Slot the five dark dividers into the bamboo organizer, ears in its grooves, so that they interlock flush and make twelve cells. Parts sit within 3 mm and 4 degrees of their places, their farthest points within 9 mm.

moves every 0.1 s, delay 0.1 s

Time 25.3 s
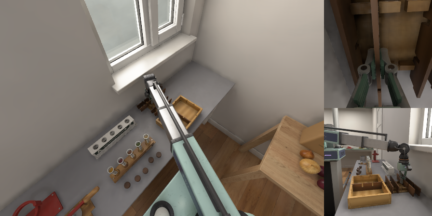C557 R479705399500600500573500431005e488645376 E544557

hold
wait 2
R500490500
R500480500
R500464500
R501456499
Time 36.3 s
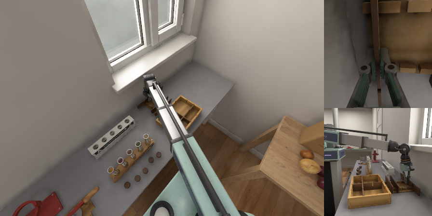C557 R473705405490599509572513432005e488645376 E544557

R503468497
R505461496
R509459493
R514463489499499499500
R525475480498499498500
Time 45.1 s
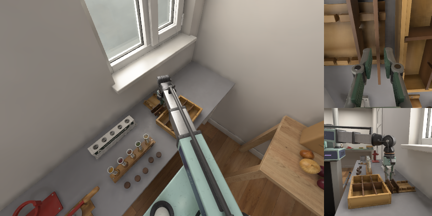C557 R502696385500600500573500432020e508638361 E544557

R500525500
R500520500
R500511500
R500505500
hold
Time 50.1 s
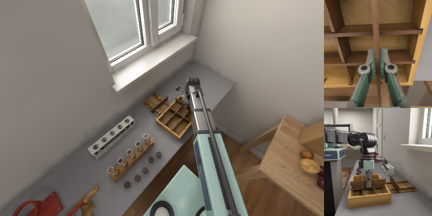C557 R543694379500600500565500576005e543635354 E544557

R500507500
R500508500
R500508500
R500508500
R500508500
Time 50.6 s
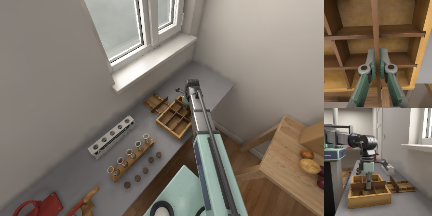C557 R543697379500600500565500576005e543637354 E544557

R500508500
R500508500
R500508500
R500508500
R500508500
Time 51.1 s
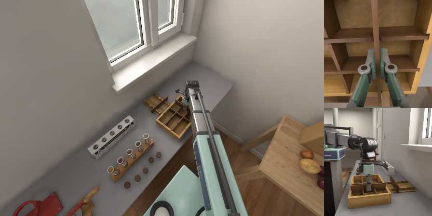C557 R543699379500600500565500576005e543639354 E544557

R500508500
R500508500
R500508500
R500508500
R500508500
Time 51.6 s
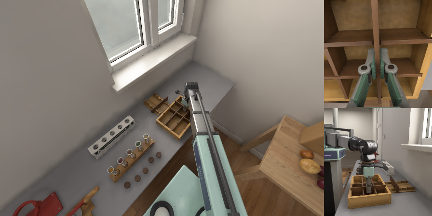C557 R543702379500600500565500576005e543641354 E544557

R500509500
R500509500
R500509500
R500507500
hold
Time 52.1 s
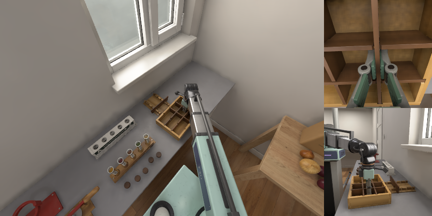C557 R543705379500600500565500576005e543644355 E544557

hold
R500500501
hold
hold
hold
R500500500
hold
hold
hold
R500500500500500500514
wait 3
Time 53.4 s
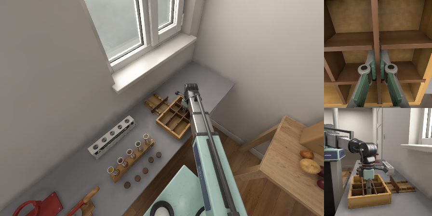C557 R543705379500600500564500576005e543644354 E544557

hold
hold
R500498500
R500491500
R500481499
R499467499
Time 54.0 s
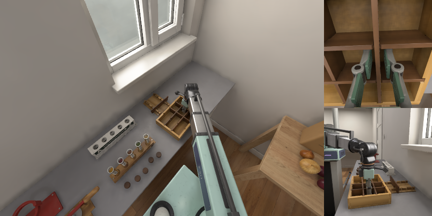C557 R543703379500600500564500576020e543642354 E544557

R498458500500502500500
R492460502500507500500
R485470504500515500500
R475485507500524500500
R467495509500532500500
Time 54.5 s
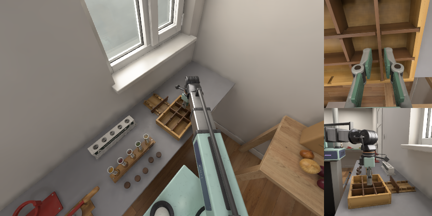C557 R540688380500600500572500569020e540629355 E544557

R462501510500537500500
R460503510500540500500
R459503510500541500500
R459503511500541500500
R459503511500541501500
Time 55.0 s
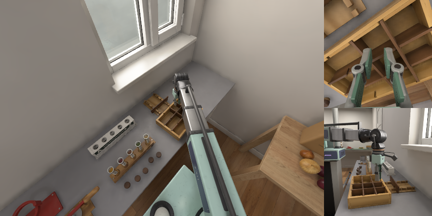C557 R525688383501600500596499526020e528630359 E544557

R459504510500541501500
R459504510500541501500
R459504510500540500500
R461504510500539500500
R464504509500536500500
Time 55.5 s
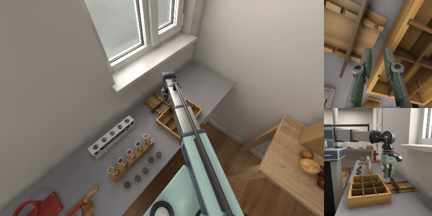C557 R505690388500600500592500461020e510631365 E544557

R472507507501529500500
R480509505501520500500
R490507503500511500500
R496503501500505501500
hold
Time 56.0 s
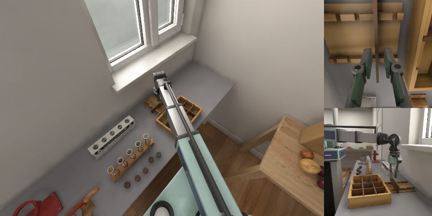C557 R495693391501600500573500432020e502634367 E544557

R500500500
hold
R500502500
R500509500
R500518500
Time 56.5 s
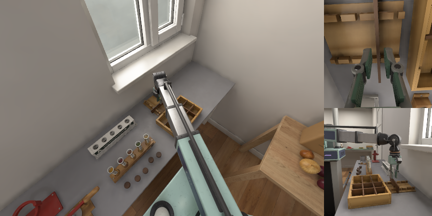C557 R495693391500600500573500431020e503635367 E544557

R500526500
R500528500
R500525500
R500519500
R500511500
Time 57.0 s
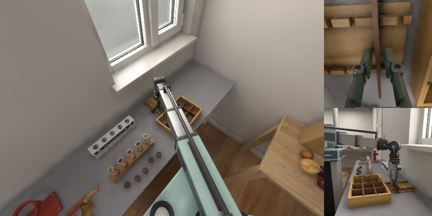C557 R495704391500600500573500431020e503644367 E544557

hold
R500501500
R500500500500500500480
hold
hold
hold
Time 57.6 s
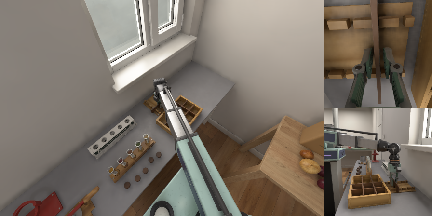C557 R495705391500600500573500431006e503645367 E544557

hold
hold
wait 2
R500491500
R500481500
R500467500
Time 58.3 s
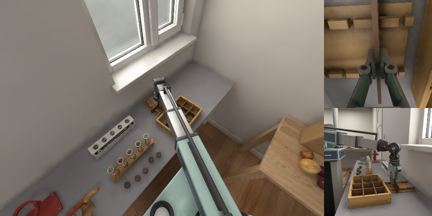C557 R495704391500600500573500431005e503644367 E544557

R501458499500499500500
R503458495500495500500
R506465490500488500500
R512478482500478500500
R516489475500470500500
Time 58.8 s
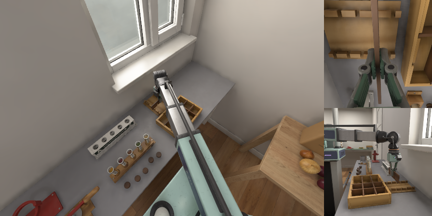C557 R497688389500600500578500438005e503631365 E544557

R520495470500464500500
R521498468500461499500
R521499467500460499500
R521500467500459499500
R522499467499459500500
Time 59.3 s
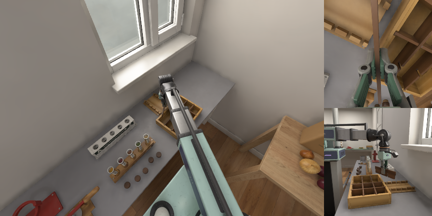C557 R505686376500600500599500487005e511628353 E544557

R522499467499459500500
R522499467499460500500
R521500466500460500500
R521500467500460500500
R520500469500462500500
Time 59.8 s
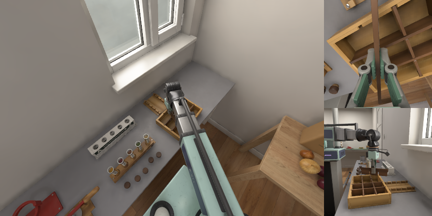C557 R515686360500600500586500551005e521628336 E544557

R516503475500469499500
R512507482500477499500
R507510490500487499500
R503510496500494500500
R501509499
